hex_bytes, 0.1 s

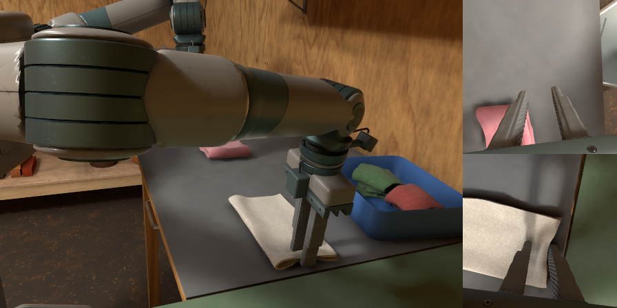R 134 387 569, -4 99 12, 32 13 -94, 27. L -77 291 941, 7 100 2, -94 7 -32, 38. Base. Camera 1203, 1 35 94, 100 -3 0

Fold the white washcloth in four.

8017E7803800800800D3B800800800800800800B44800800800
